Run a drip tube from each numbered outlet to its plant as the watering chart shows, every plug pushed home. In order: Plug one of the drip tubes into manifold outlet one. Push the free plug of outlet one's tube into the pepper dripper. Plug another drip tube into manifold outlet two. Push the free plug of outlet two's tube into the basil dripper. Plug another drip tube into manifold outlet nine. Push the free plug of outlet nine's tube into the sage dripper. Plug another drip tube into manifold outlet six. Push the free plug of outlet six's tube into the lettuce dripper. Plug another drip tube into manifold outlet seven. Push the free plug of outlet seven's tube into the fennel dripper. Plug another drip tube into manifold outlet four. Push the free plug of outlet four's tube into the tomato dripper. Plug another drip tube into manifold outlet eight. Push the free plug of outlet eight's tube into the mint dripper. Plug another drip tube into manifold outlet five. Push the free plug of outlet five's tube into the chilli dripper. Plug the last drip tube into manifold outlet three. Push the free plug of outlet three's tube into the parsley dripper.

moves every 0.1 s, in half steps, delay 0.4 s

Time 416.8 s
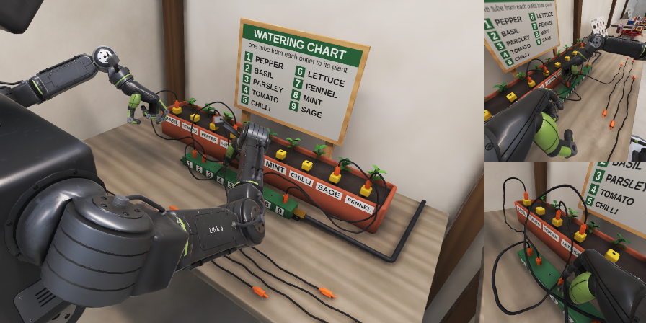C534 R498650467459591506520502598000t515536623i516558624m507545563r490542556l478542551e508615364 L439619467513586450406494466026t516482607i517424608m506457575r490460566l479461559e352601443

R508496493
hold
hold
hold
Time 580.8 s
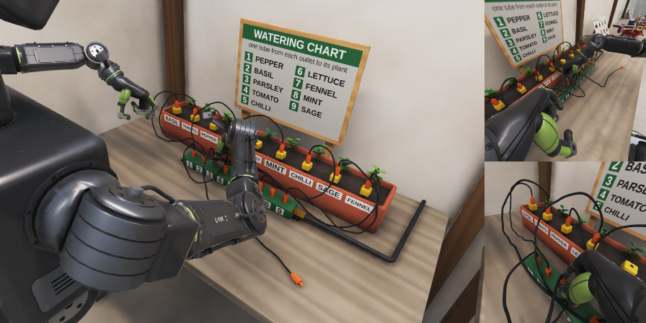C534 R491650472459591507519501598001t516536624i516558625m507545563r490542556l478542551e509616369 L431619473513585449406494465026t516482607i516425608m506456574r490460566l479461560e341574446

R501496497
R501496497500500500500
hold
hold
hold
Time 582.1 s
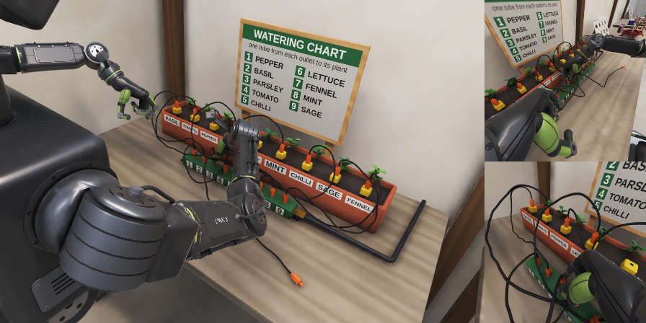C534 R492650472452587508519502598001t516536624i516558625m507545563r490542556l478542551e510617368 L431619473513585449406494465026t516482607i516425608m506456574r490460566l479461560e341574446

hold
hold
R501500497
R501502497
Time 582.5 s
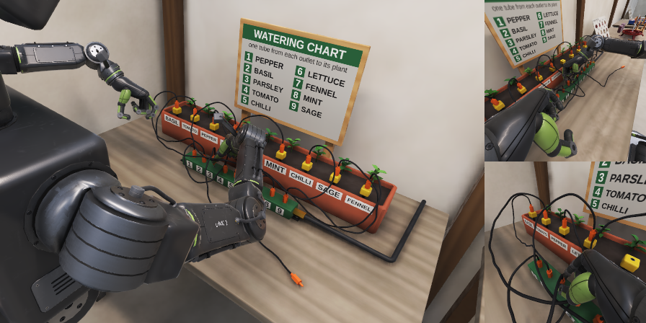C534 R491650472446584509519502598001t516536624i516558625m507545563r490542556l478542551e509617368 L431619473513585449406494465026t516482607i516425608m506456574r490460566l479461560e341574446

R501506497
R501510497499500503500
R501510497
R501508497500500500500
R500508496
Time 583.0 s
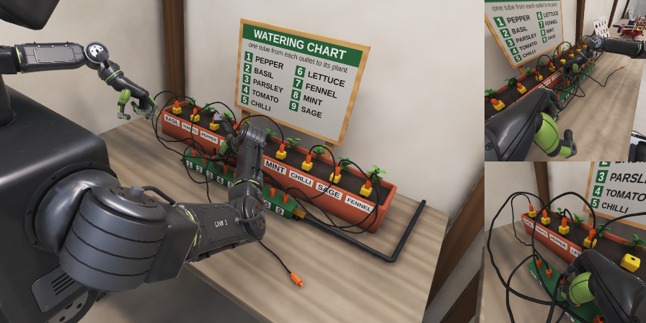C534 R492651472446584509519502598001t516536624i516558625m507545563r490542556l478542551e509617368 L431619473513585449406494465026t516482607i516425608m506456574r490460566l479461560e341574446

L501498497
hold
hold
R500510494t502525490i505476489r500501500
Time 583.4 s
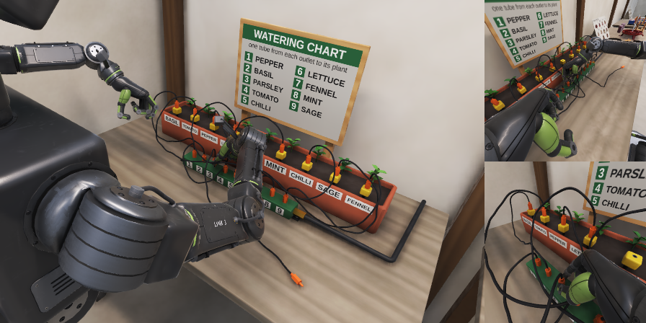C534 R492652472446583509519502598000t517536624i516558625m507545563r490542556l478542551e509617368 L431619472513585449406494465026t516482607i516425608m506456574r490460566l479461560e341574446

R500516494t502526489i505474488
R499524492t502527488
R499528492
R501530491
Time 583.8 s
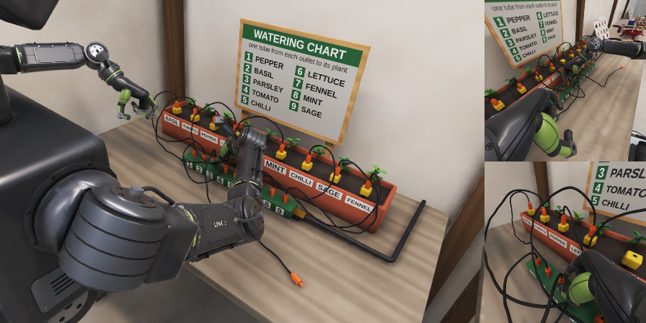C534 R492652472446583509519502598000t517536624i516558625m507545563r490542556l478542551e508618368 L431619472513585449406494465026t516482607i516425608m506456574r490460566l479461560e341575446

R498528490
R497518493
R500510494
R498504494
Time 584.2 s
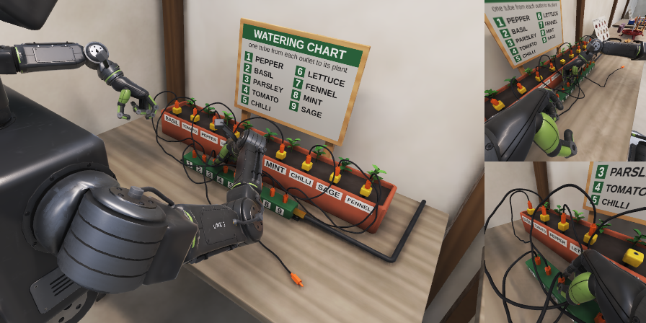C534 R492654472446583510519501598000t518537623i516558625m507545563r490543556l478542551e508618368 L431619472513585449406494465026t516482607i516425608m506456574r490460566l479461560e342575446

R499498496
hold
Ri505473487
hold
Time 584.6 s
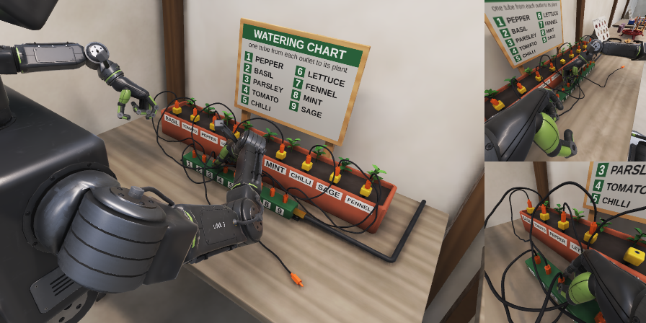C534 R492654472446583509519502598000t517537623i516558625m507545563r490543556l478542551e508618368 L431619473513585449406494465026t516482607i516425608m506456574r490460566l479461560e342575446

hold
R500496496t501525490i504475489
R500494496t501523491i504477490
R499492496t501522491i504478490
Rt501521492i503478491
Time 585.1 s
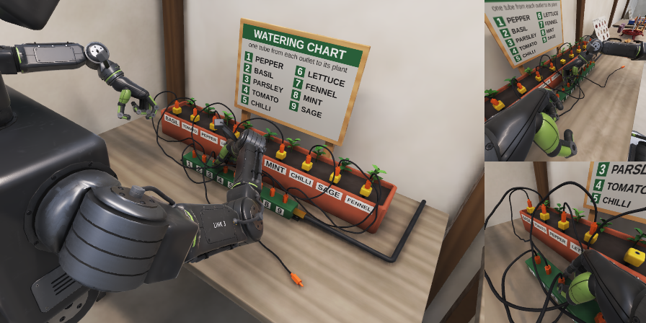C534 R492654472446584509519502598000t517536624i516558625m507545563r490543556l478542551e508618368 L431619473513585449406494465026t516482607i516425608m506456574r490460566l479461560e341575446

hold
Rt502520492i504479491
Ri503479491
hold
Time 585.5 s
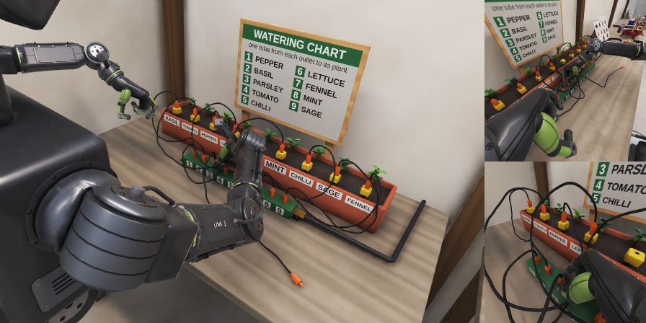C534 R492654472446584508519503598000t516537624i516559625m507545563r490543556l478542551e508618368 L431619473513585449406494465026t516482607i516425608m506456574r490460566l479461560e341574446

R501494497
hold
Rt501517494i503482493m500500501r500500501l500499501
R500496496t500504498i501495498m500499505r500499502l501498503
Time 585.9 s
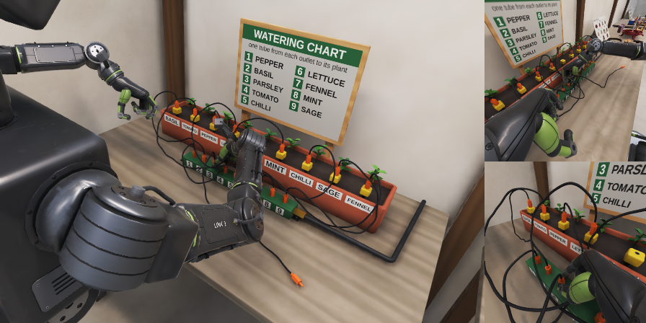C534 R492654472446584508519503598000t515536624i516559625m507545563r490543556l478542551e508618368 L431619473513585449406494465026t516482607i516425608m506456574r490460566l479461560e341574446

Rt500490500i500509500m499499509r500499505l501499505
Rt500485500i499514500m499499506r500498505l501498505
R505490496t500483500i499515500l500499503
R510482498t500486500i499509500m500500502r500500502
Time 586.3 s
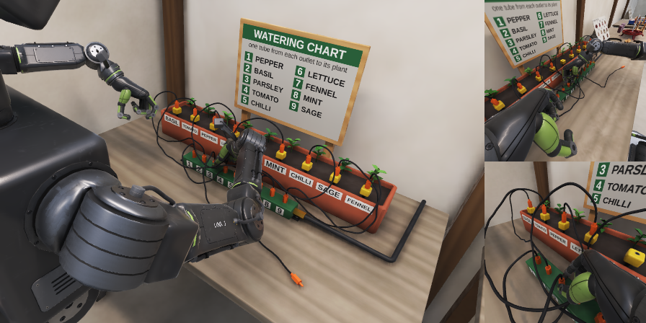C534 R492654472446584508519503598001t515536624i516559625m507544564r490543557l478541552e508618368 L431619473513585449406494465026t516482607i516425608m506456574r490460566l479461560e341574446

R517464500t500490500i500502500r500500502l500500502
R520444503m500500502r500500502
R522424502499500498500t500497500m500500502r500500502
R524410495500500494500t500501500m500500502r500500502l501500502e528458511
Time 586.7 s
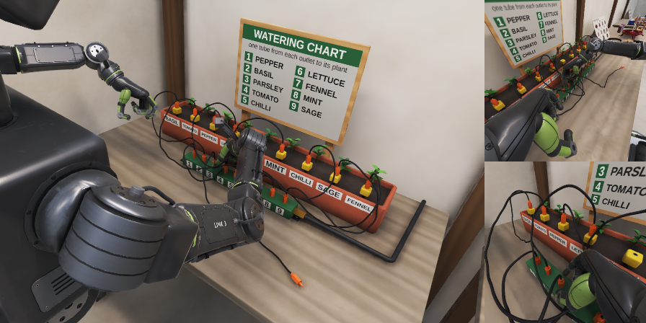C534 R493652472446583509519503598023t515520624i515574625m506543570r490541562l478539556e509617368 L431619472513585449406494465026t516482607i516425608m506456574r490460566l479461560e341574446

R526404484498500488500t500505500m500500502e534456504
R529406469495500483500t500506500e537458496
R530414461496500480500r500499501e538460494
R524432463496498480500
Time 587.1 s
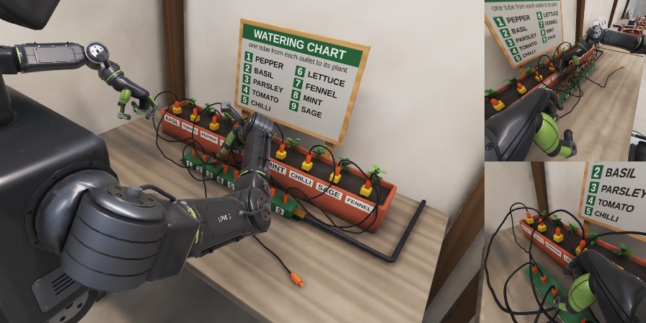C534 R498637473447585509520502598028t515515624i515573625m506543573r490541564l478539558e513611370 L431619473513585449406494465026t516482607i516425608m506456574r490460566l479461560e341575446

R517452472497498486500
R509476486498500494500
R504490494499500498500
hold
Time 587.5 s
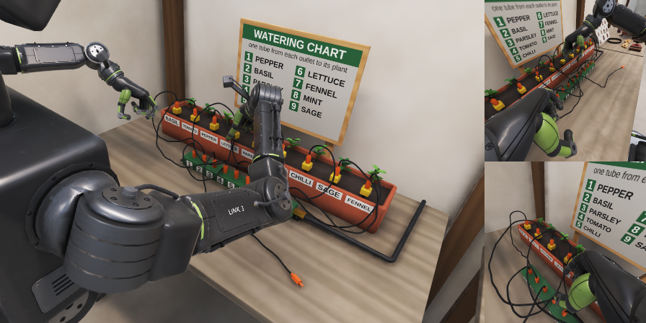C534 R504619466460591506520502598023t515520624i515573625m506543574r490540566l479539560e522603368 L431619472513585449406494465026t516482607i516425608m506456574r490460566l479461560e341575446

hold
hold
Rt500499501i500501501
Rt499492502i499509502
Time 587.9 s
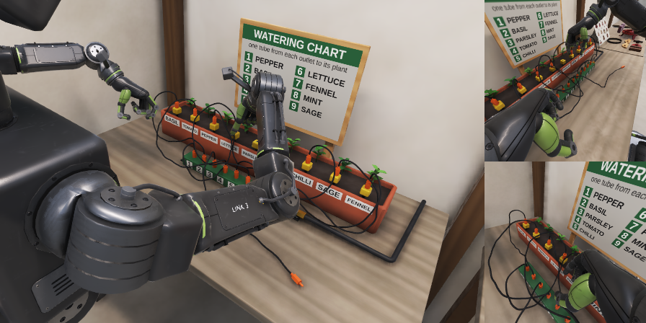C534 R505616464463593505520503598023t515521624i515573625m506543574r490540566l479539560e523601368 L431619473513585449406494465026t516482607i516425608m506456574r490460566l479461560e341575446

Rt499481502i499521501
Rt500473499i500527498
Rt501475497i501523496
Ri501513497
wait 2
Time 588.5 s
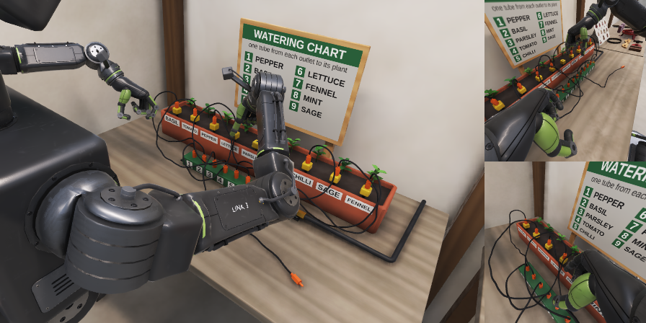C534 R505616464463593505520503598049t514504626i514593627m506543574r490540566l479539560e523601368 L431619473513585449406494465026t516482607i516425608m506456574r490460566l479461560e341575446

hold
Lt500500501i500499502
Lt501504508i499493510
Lt503514515i498482516
Lt499524516i499476514
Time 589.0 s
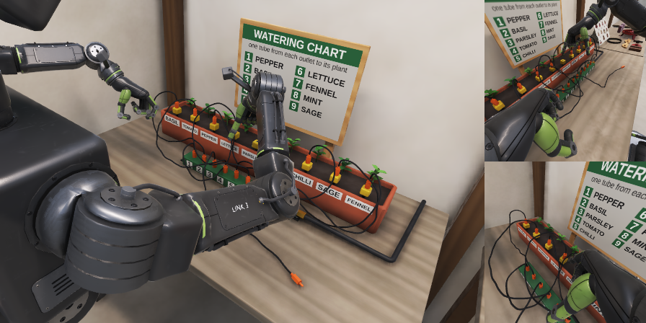C534 R505616464463593505520503598072t515488623i515606624m506543574r490540566l479539560e523601368 L431619473513585449406494465026t516482607i516424608m506456574r490460566l479461560e341575446

Lt499525509i500481507
Li501490501
Lt499508499i501496499
Lt499503499
Li500498499
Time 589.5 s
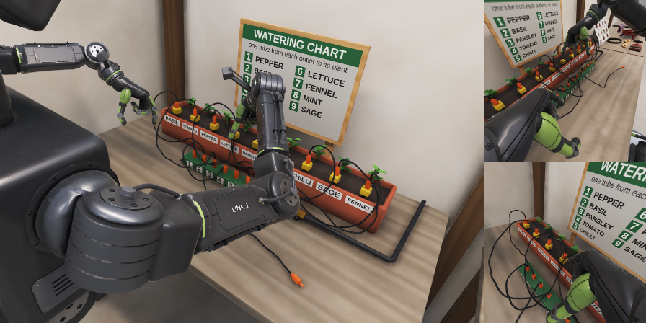C534 R505616464463593505520503598072t515488623i515606624m506543574r490540566l479539560e523601368 L431619473513585449406494465061t516504624i514399625m506456574r490460566l479461560e341575446

hold
hold
hold
R510500470499506496500t500512502i500494502 L516492487505500492500t500492501i500512502
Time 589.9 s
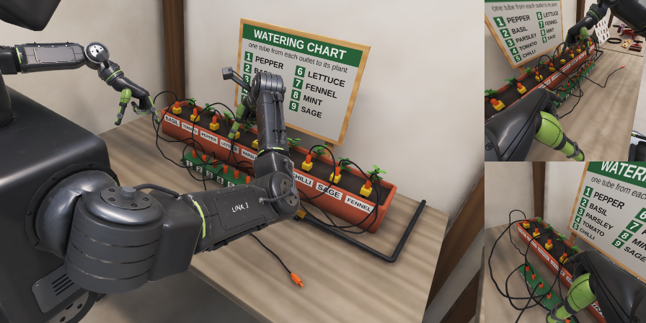C534 R505616464463593505520503598072t515488623i515606624m506543574r490540566l479539560e523601368 L431619473513585449406494465071t515512623i515395624m506456574r490460566l479461560e341575446

R521502443498510494500t500516500i500488502 L532486477509504484500t500484501i500518502
R531504419495516493500t500515498 L545478467512506476500t500484501i500517501
R536504406495520491500t500510494i500489498 L556476463516508470500t500487500i500512500
R538504399494520490500t500511487i500490492 L560476462517508466500t500487500i500512500
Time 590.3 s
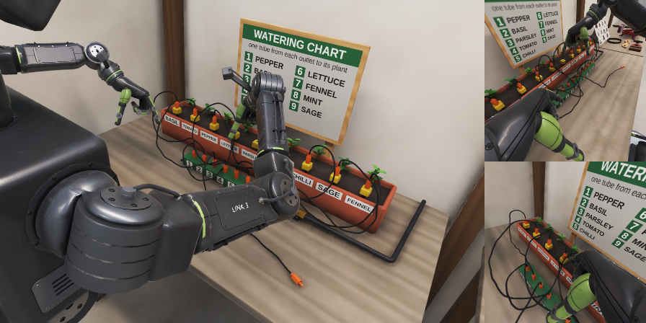C534 R506616462464593505522503598069t516490624i515605624m506543574r490540566l479539560e524602366 L432619472515585450406497465069t515511623i515397624m506456574r490460566l479461560e341575445

R539506397494520490500t500511485i500489486 L562476461515510466500t500486500i500513500
R539506397492520490500t500508489i501489484 L560478462515510466500t500487500i500510500
R539508397492520490500t500505494i501492489 L560478462517508466500t500496500i500503500m500500499l500500499e514512508
R538512399492520490500i500497495 L560476462517508466500t500499500i500502500m499500500
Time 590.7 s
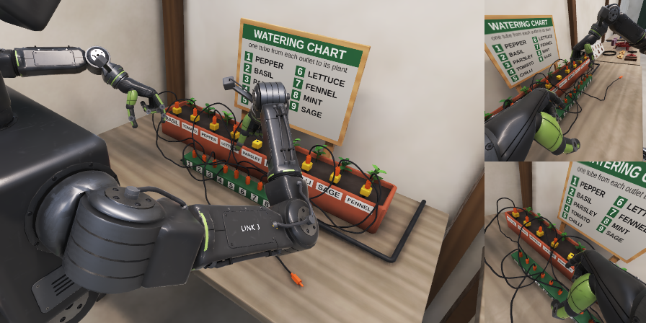C534 R514618443471595507535504594042t516509619i515588623m506543574r490540566l479539560e533608351 L444614465531586459406520472040t515492624i515417625m506456574r490460566l479461560e341577445

R538518399492520490500t500503499i499501501 L562476461515508466500t500498500m499500500
R539526401494520490500t500501499i500499500 L562478461515508466500i500505500m500501500
R538536404494520490500 L561480463515508466500t501491499i501510499m501500498r500500498l500499498
R536540404493522492500e506490401 L555480466514508469500t500498500i500503500m501500500r499500500l500500501e538560504
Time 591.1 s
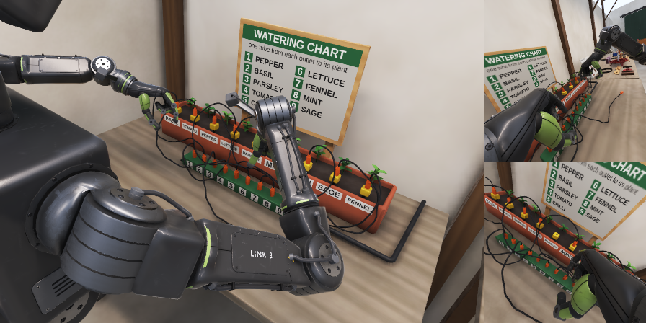C534 R522620421480598506550505587027t516518607i516576608m506543574r490540566l479539560e539610333 L458609458549580466413546483026t515482624i515426625m506456574r490460566l479461559e344580447

R535542407492522490500 L548482468513508472500t500501500i500497500r500500501l500500501e537562501
R535542407494520490500 L532488479509506479500e529550497
R535542407494520490500 L517494489505502490500e518534497
R533542410494520490500 L506494493502500495500
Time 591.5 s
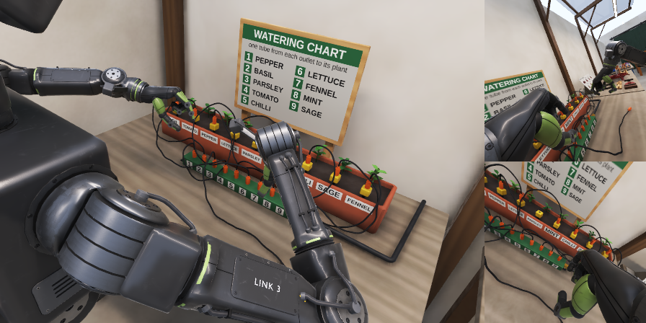C534 R531628400488599505563504577026t516519606i516576608m506543574r490540566l479539560e542610312 L472605450565570471426567494016t516476624i516433625m507457573r490460565l479461558e351590448

R531546415493518492500
R525554432495516493500
R516564453496512495500
R508566476 L498500501
